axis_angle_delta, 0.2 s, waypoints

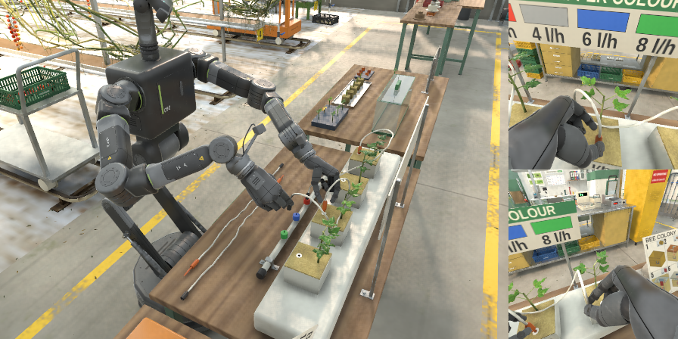R 647 -260 275, 39 51 -76, 79 -61 0, 0, tips 15 39 125, 16 56 127, 6 44 68, -10 41 60, -22 40 55. L 708 -98 187, 27 -58 -77, -91 -42 0, 11, tips 15 -29 124, 15 -65 125, 7 -44 74, -10 -40 66, -21 -39 60. Base. Camera 953 -1012 917, -40 73 -56, 88 47 -1

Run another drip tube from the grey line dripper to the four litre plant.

right position: 0.0 0.0 0.0; gripper: 0.0; thumb: 0.1 1.0 -0.3; index: 0.2 -1.1 -0.3; middle: 0.0 0.0 0.0; ring: 0.0 0.0 0.0; little: 0.0 0.0 0.0
left position: 0.1 -0.2 -0.1; rotation: -0.35 -0.91 0.22 0.1; gripper: 1.1; thumb: 0.0 0.0 0.0; index: 0.0 0.0 0.0; middle: 0.0 0.0 -0.1; ring: 0.0 0.0 0.0; little: 0.0 0.0 0.0
